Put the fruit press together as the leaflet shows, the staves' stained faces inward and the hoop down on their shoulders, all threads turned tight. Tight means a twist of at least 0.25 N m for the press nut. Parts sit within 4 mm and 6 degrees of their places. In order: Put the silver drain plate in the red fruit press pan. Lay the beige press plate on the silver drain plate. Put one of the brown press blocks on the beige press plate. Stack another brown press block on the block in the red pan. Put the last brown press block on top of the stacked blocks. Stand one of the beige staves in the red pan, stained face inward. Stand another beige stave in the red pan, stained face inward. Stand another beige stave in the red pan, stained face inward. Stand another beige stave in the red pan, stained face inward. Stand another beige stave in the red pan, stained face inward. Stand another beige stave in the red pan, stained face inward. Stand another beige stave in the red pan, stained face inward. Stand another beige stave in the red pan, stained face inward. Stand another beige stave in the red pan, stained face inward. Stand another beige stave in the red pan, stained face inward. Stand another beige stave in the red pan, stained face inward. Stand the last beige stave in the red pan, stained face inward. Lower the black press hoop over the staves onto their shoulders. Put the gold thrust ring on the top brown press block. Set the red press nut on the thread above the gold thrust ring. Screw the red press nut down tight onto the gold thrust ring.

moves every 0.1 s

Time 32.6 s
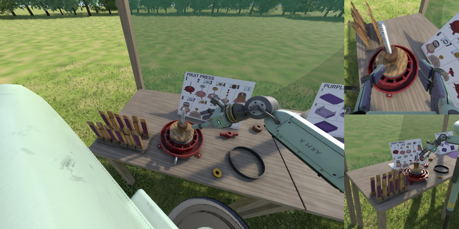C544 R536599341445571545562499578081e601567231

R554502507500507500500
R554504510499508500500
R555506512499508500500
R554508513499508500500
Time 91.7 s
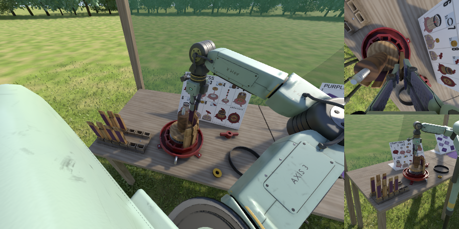C544 R527592358500600500570500572007e583548288

hold
hold
R499505500
R499510499
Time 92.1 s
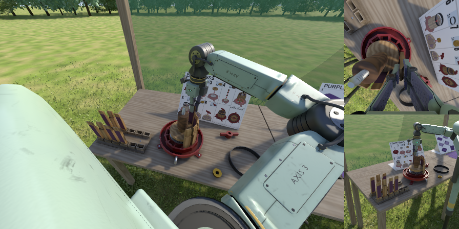C544 R527595357500600500570500572007e583548288

R499516499
R500517500
R500518500
R500515500
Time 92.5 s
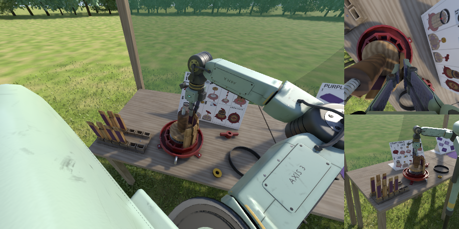C544 R527602357500600500570500572007e584551288

R500509500
hold
hold
R500500500500500499521
hold
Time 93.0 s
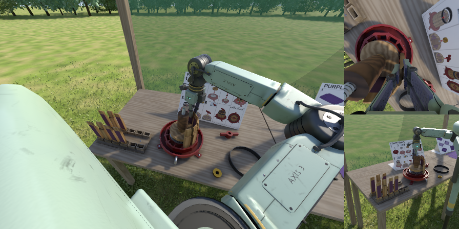C544 R527603357500600500570500572008e585552288

hold
hold
R500500500
hold
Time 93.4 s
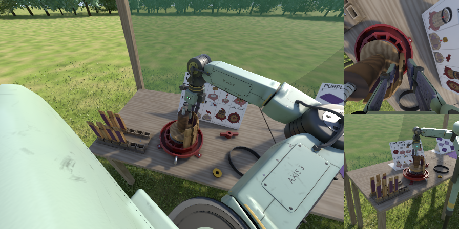C544 R527603357501600500570500572028e584552288

R500498500
R499487501
R498473502
R495459504
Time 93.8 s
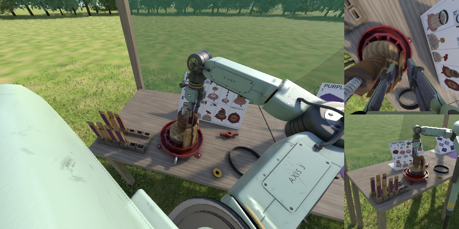C544 R527598357501600500570500572028e583549289

R491450506
R484448509
R477450511500499500500
R469456512500497500500
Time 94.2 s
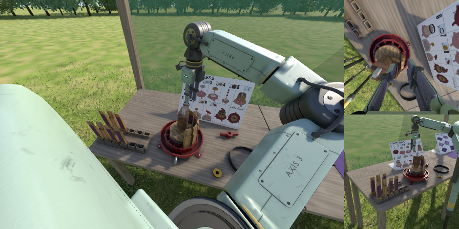C544 R520578361500600500569500572028e575540293

R463463511500495500500
R455471507500493500500
R450479504500492500500
R446487500500491500500
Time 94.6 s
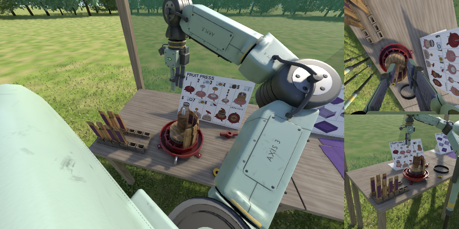C544 R503565364500600500563500578028e561533302

R445494496501491500500
R445500491501491500500
R447504488500492501500
R447509485500491501500
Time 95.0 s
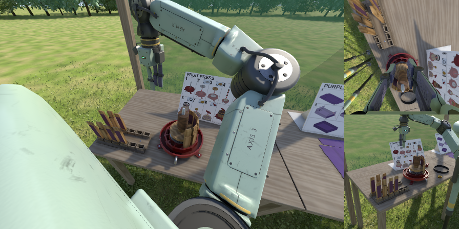C544 R483563362501600500553499584028e548531309

R449513482500491501500e476512520
R450517480500491500500e475519523
R453520480500492501500e476516519
R455523478500491501500e476510514
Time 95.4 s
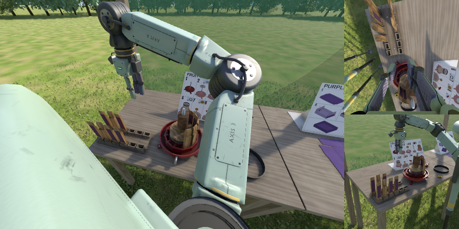C544 R460570353500600500541500591028e538536317

R455526476500491501500
R459529476500491500500
R462533476500492500500
R467538478500493501500
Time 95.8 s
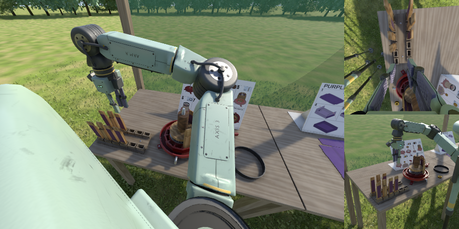C544 R443582343501600500529499596028e528540322

R472542481500495501500
R481545487
R490543493
R496537497
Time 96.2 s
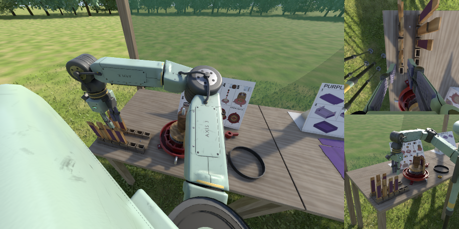C544 R434598338500600500525499597028e523547326

R499531498
R500523500
R501518500
R500510501
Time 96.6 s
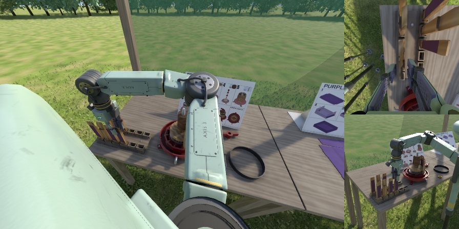C544 R434610337500600500525500597028e524551327

hold
hold
hold
R500499500500500500472
hold
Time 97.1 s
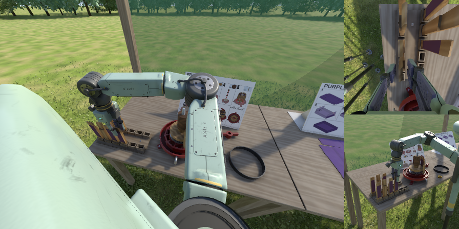C544 R434611338500600500525500597028e524552327

R500500500
hold
hold
hold
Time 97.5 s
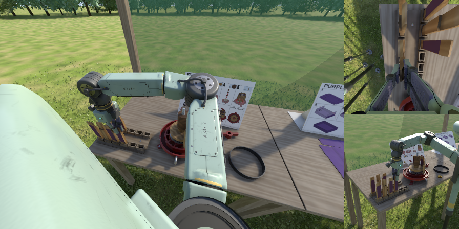C544 R434611338500600500525500597008e524552327

hold
hold
R500493500
R500482500
